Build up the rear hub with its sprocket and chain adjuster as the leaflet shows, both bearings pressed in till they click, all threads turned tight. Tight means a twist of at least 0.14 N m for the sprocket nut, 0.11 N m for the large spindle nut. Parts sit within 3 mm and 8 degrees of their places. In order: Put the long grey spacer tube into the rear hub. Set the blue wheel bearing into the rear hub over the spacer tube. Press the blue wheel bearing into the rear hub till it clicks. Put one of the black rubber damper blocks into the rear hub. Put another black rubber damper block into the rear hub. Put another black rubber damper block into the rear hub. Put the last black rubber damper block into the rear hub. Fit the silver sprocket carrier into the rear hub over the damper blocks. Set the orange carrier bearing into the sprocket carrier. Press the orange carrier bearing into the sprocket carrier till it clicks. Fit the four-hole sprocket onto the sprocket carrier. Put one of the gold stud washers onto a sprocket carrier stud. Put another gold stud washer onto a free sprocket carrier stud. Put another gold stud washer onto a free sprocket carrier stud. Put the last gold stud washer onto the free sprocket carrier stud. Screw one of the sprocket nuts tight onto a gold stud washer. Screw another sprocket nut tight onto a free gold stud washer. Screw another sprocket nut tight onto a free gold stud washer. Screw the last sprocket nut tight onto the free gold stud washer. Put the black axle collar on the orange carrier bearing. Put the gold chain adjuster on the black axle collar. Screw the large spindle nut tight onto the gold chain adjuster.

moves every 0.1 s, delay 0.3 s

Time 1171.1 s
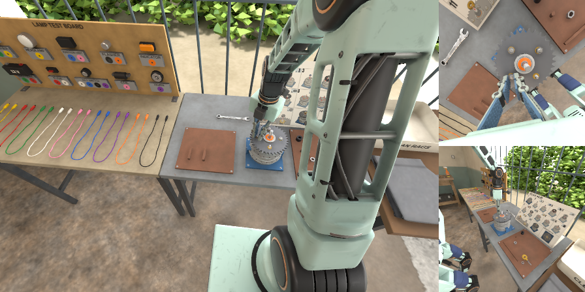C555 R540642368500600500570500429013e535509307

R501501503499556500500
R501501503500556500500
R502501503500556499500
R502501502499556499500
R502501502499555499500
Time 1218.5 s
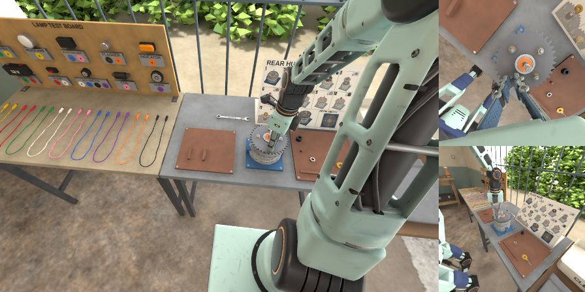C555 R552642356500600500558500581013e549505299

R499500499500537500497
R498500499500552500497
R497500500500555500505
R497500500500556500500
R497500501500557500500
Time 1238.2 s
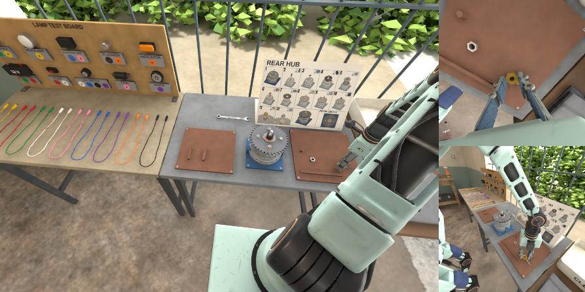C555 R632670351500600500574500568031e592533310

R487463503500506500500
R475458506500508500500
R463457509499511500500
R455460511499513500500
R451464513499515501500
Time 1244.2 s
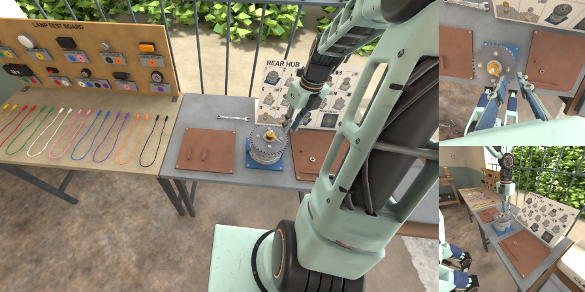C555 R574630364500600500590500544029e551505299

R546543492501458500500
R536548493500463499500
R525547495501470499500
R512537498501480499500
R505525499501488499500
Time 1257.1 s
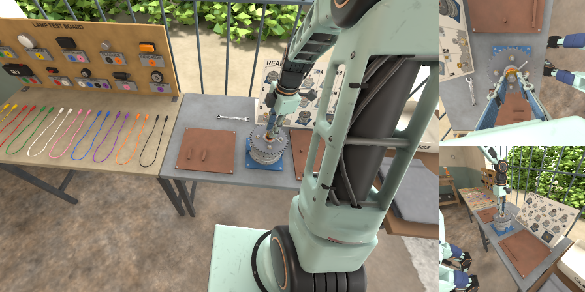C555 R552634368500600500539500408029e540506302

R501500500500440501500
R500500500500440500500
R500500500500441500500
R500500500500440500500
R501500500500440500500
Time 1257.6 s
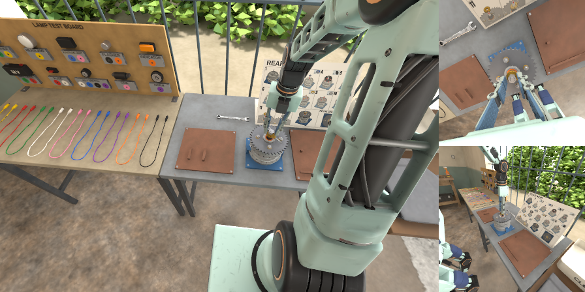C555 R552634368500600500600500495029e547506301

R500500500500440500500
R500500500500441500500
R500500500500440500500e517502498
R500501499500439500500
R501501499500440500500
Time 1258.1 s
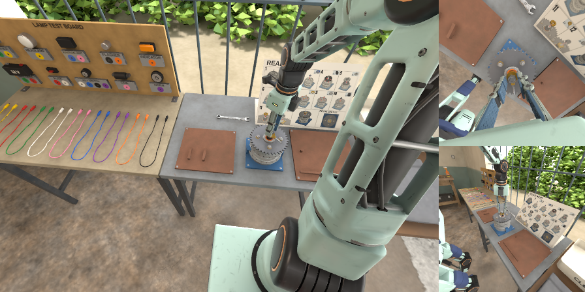C555 R552634368500600500549500587029e553507301

R500500500500441500500
R500500500500440500500
R500500500500440500500
R500500500500440500500
R500500500499440500500
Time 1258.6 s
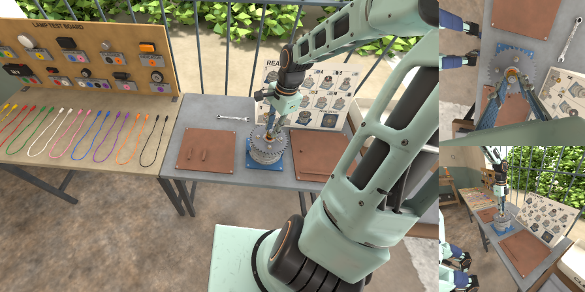C555 R552634368501600500442500581029e562508300

R500500500499456500500
R500500501500480500500
R500500500
hold
R500500500500500501487
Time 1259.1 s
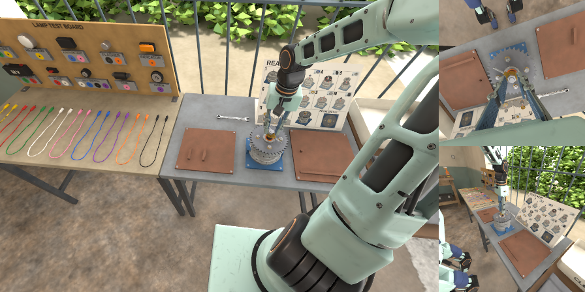C555 R552634368500600500401500511029e569511300

hold
R500500500500500500500
hold
R500500500
R500500500500516500500
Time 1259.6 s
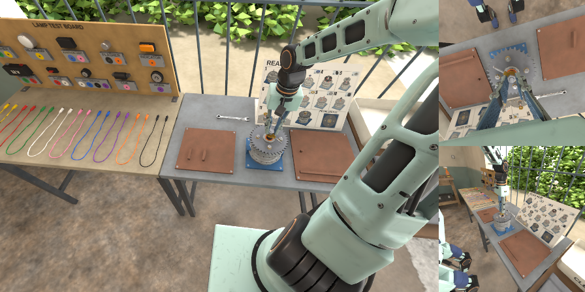C555 R552634368500600500400500510019e570511299

R500500500500540500500
R500500500500555500500
R500500500500559500500
R499500500500560500500
R499500500500561500500
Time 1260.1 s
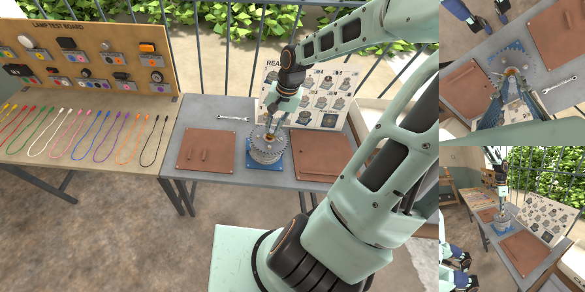C555 R552634368500600500412500547019e567510300

R499500500500560500500
R499500500500560500500
R499500500500560500500
R499500500500560500500
R499500500500560500500
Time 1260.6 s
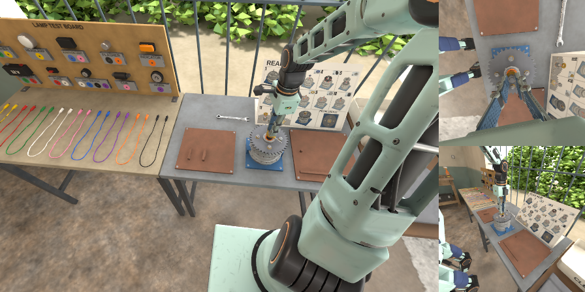C555 R552634368500600500515500599019e556507300

R499500500500560500500
R499500501500560500500
R499500501500559500500
R499500501500559501500
R499500501500560501500
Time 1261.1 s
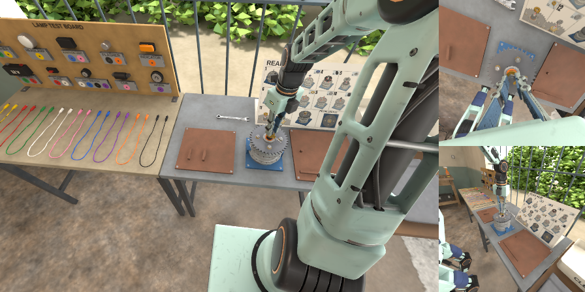C555 R552634368500600500592500540019e550506301

R499500501500561500500
R499500501500560500500
R499500500500560500500
R499500500500560500500
R499500500500559500500
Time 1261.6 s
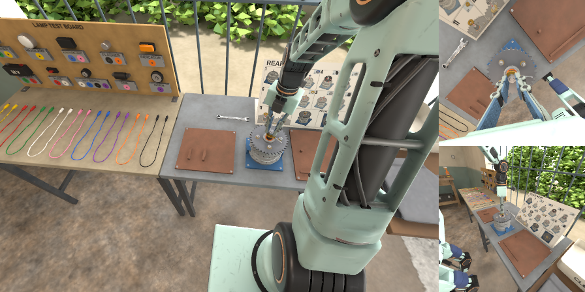C555 R552634368500600500568500427019e542506302

R499501500499559500500
R498501500499560500500
R498501500500561500500
R498501500500560500500
R498501500500560500500
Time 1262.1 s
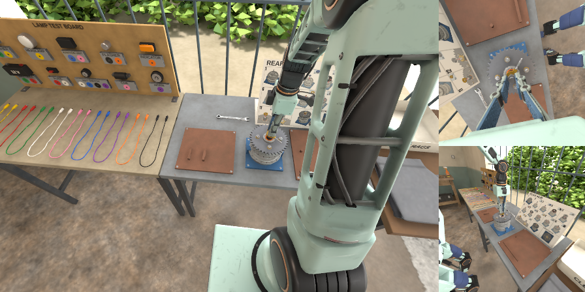C555 R552634368500600500464500407019e535507303

R498501500499559501500
R498501500499559501500
R498501500499544500500
R498501500500520500500
R498501500500505500500
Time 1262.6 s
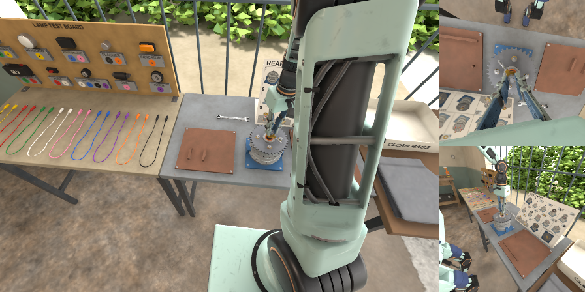C555 R553634368500600500400500492019e527508304

hold
R500500500500500500500
hold
hold
hold
hold
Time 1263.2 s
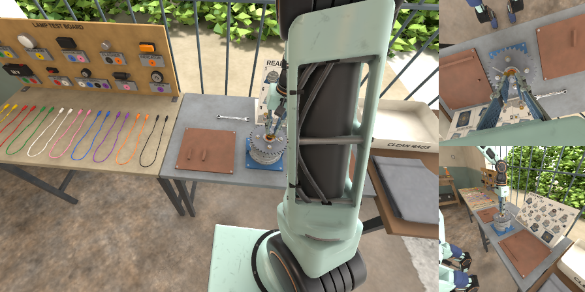C555 R553634368501600500401500511019e526508304

R499500500500500500510
hold
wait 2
R500500500500488500500
R499500500500464500500
R499500500500447500500
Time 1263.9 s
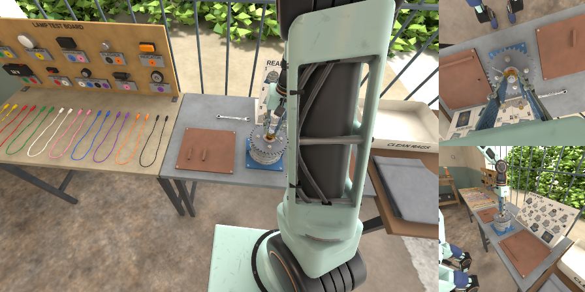C555 R553634368501600500401500511029e526508304

R500500500500440500500
R500500500500440501500
R500500500500441501500
R501500500501440500500
R500499500501439500500
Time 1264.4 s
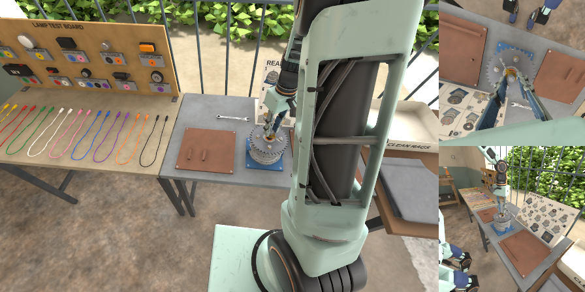C555 R552634368500600500423500436029e532507304

R500499499500440500500
R500500500500440500500
R501500500500440500500
R501500500500440500500
R500500500500439500500
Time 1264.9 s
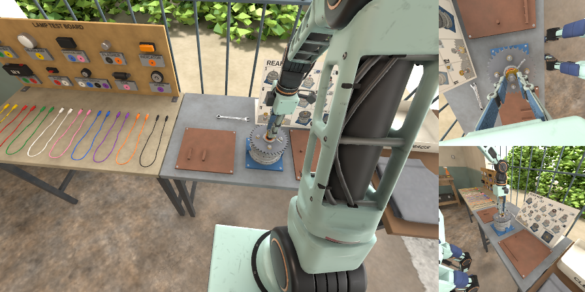C555 R552634368500600500524500403029e539506302

R500500500500440500500
R500500500500440500500
R500500500500440501500
R500500500500440500500
R501500500500440500500
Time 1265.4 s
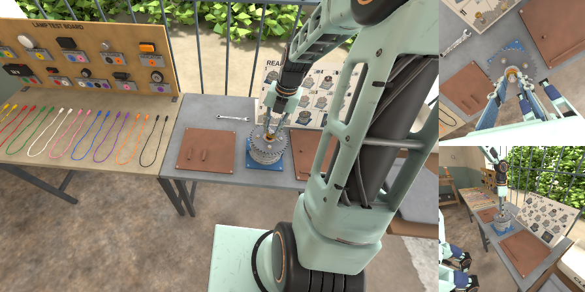C555 R552634368500600500595500468029e545506302

R500500500500440500500
R500500500500441500500
R500500500500440500500
R500500500500440500500
R501500500500440500500e519503499
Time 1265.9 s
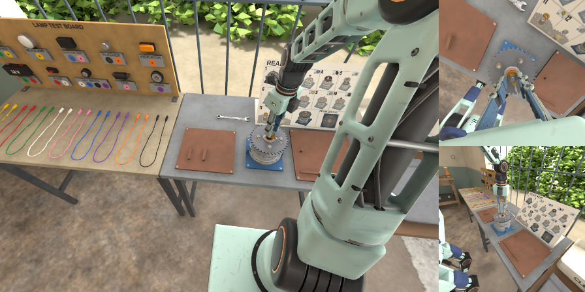C555 R552634368500600500561500579029e553506301

R501501499500440500500
R501500500500440500500
R499500500500440500500
R500500500500440500500
R501501500499440500500
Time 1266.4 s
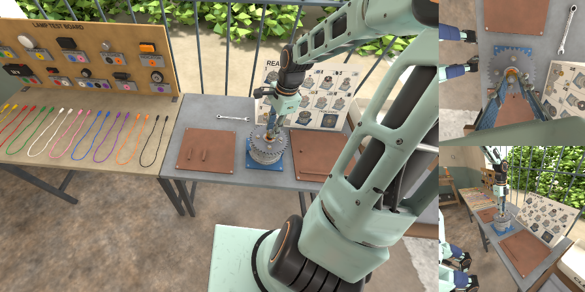C555 R552634368500600500455500590029e562508300

R500500500499451500500
R499500500500474500500
hold
R500500500
hold
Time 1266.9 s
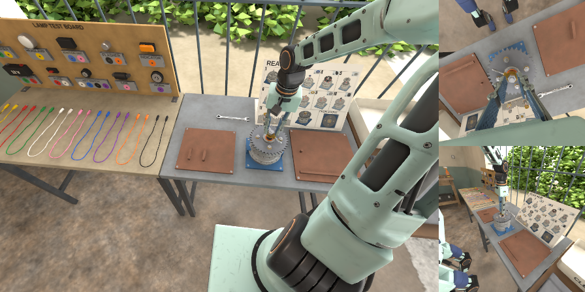C555 R552634368500600500401500516029e569511300

R500500500500501500487
R500500500
hold
hold
hold
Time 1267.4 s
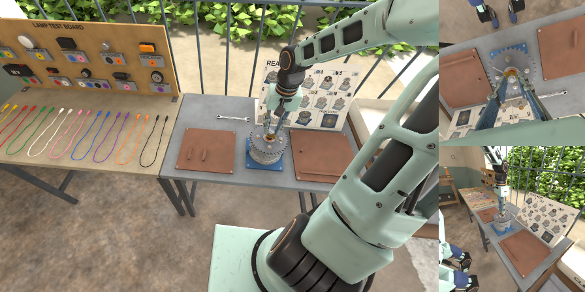C555 R552634368500600500401500510027e569511300

hold
R500500500500511500497
R500500500500534500497
R500500500500553500497
R500500500500559500497
R500500500500560500497
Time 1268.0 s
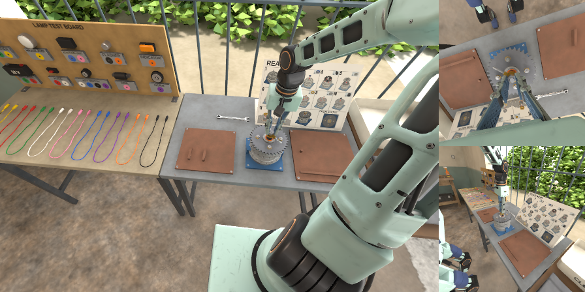C555 R552634368500600500401500516019e569511300

R500500500500560500500
R499500500500560500497
R499500501500560500497
R499500501500560499500
R499500501500560499497
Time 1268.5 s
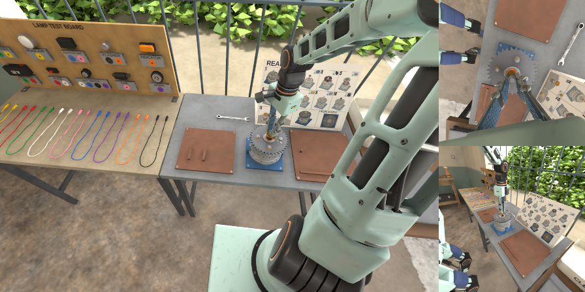C555 R552634368500600500476500597019e558508301

R499500501500560500500
R499500501500560500500
R499500501500560500500
R499500501500560500500
R499500501500560500500
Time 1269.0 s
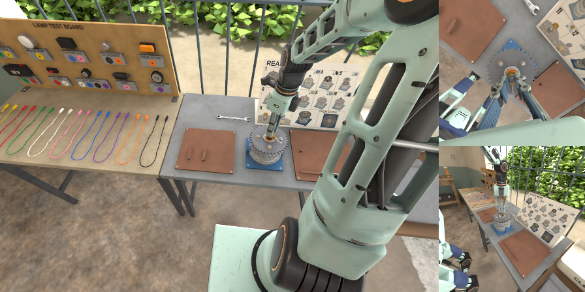C555 R552635368500600499570500572019e552507302

R499500501500560500500
R499500501500560500500
R499500501500560500500
R498500501500559500500
R498500501500559500500
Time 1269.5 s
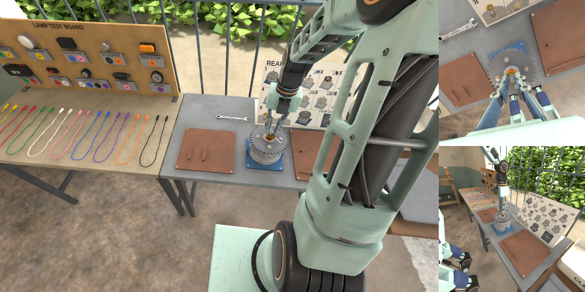C555 R552635368500600499595500468019e545506302

R498500501500560500500
R498500501500560500500
R498500501499560500500
R498500501499560500500
R498501501500560500500
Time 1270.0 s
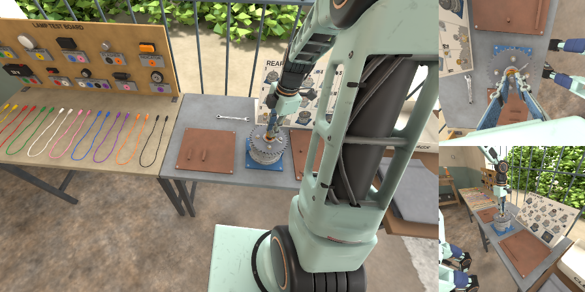C555 R552635368500600500512500401019e538506303

R498501500500560500500
R498501501500560500500
R498501500499560500500
R498501501499549500500
R498501501500526500500
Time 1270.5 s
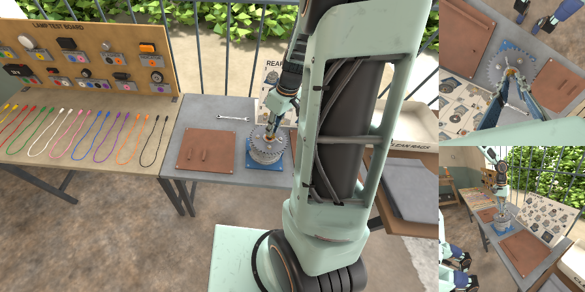C555 R553635368500600500416500446019e530507304

hold
hold
R500500500500500500500
hold
hold
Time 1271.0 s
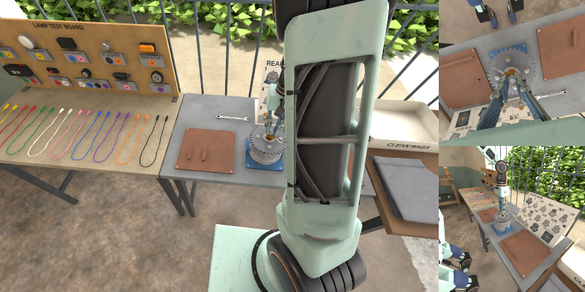C555 R553635368501600500401501510019e525509305

hold
R499500500500499500510
hold
R500500500500500500500
hold
R501500500500499500500
R499501500500482500500
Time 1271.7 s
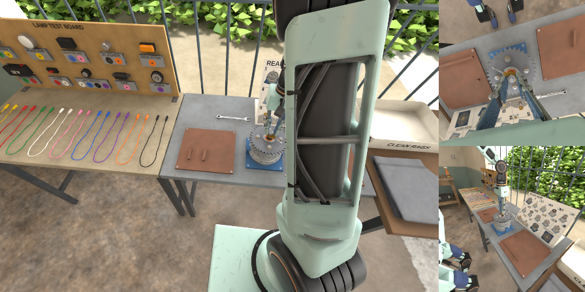C555 R553634368501600501401500510029e525509305

R498501500500458500500
R499500500500443500500
R500499500500440500500
R500499500500439501500
R500500500500440501500
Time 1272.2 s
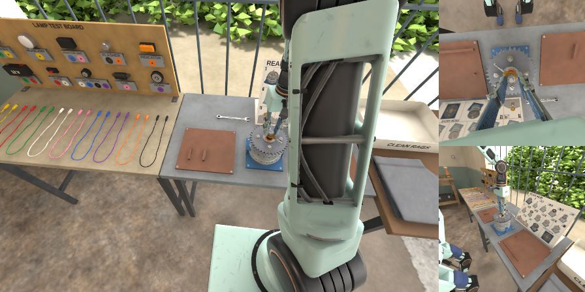C555 R552635368500600500404501470029e529508304

R500500500501440500500
R500500500501440500500
R500499500500440500500
R501500500500440500500
R501500500500440500500
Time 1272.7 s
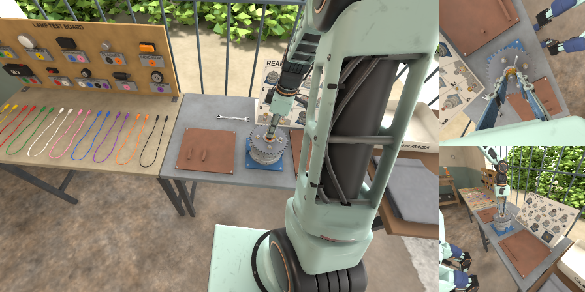C555 R552635368500600500486500401029e537506303

R500500500500440500500
R500500500500440500500
R500500500500440500500
R500500500500440500500
R500500500500440500500
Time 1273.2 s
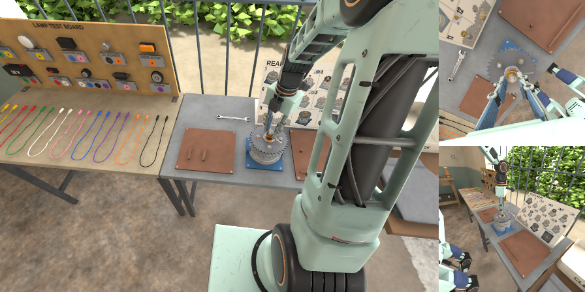C555 R552635368500600500576500435029e542506303

R501500500500440500500
R501500500500440500500
R500500500500440500500
R500500500500440500500
R500500500500440500500
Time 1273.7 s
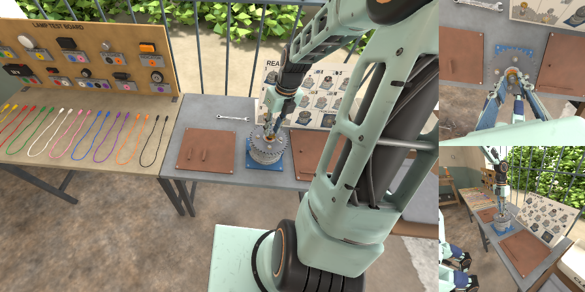C555 R552635368501600500592500540029e549506302

R500500500499440500500
R500500500499440500500
R500500500500440500500e520504498
R500500499500440501500
R501500499500440500500
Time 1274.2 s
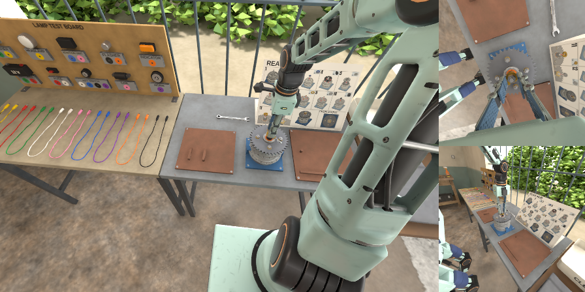C555 R552635368501600500492500600029e558508301

R500500501500441500500
R500501500500441500500
R501500500500458500500
R500500500500481500500
hold
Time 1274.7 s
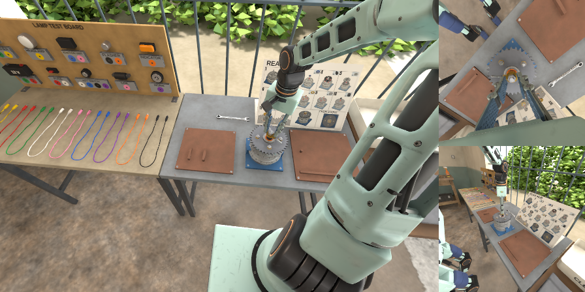C555 R552635368501600500411500546029e566510300

hold
R500500500500501500486
hold
hold
hold
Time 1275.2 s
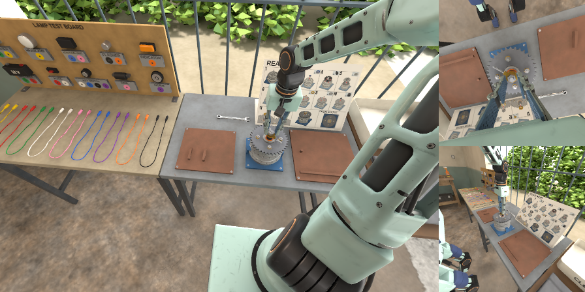C555 R552635368500600500400500509029e570511300

hold
hold
R500500500500501500494
R500500499500517501500
R500500499500540501500
R500500499500554500500
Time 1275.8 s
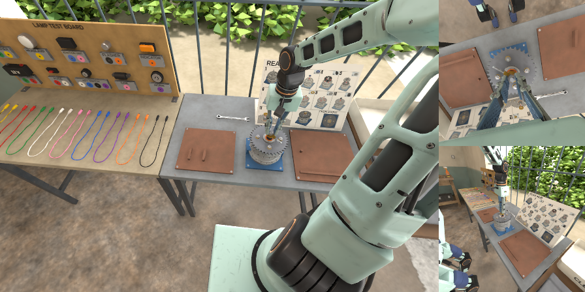C555 R552635368500600500401500510019e569511300

R499500499500557500500
R499500500500557500500
R499500500500557500500
R499500500500558500500
R498500500500558500500
